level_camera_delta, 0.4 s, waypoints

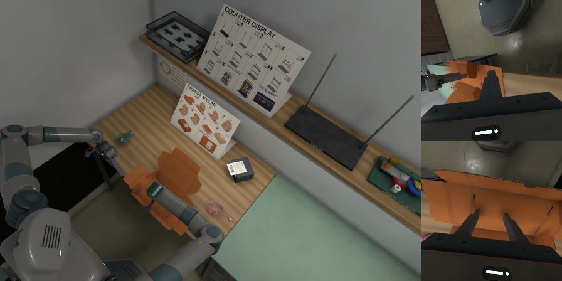R -87 1471 582, 14 98 16, -76 0 65, 70. L -344 1428 729, 47 78 -42, -58 63 52, 0. Base. Camera 2308, 9 82 57, 99 -11 0

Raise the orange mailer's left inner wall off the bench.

R500512498498499500501 L496580502499500499503 B500500500
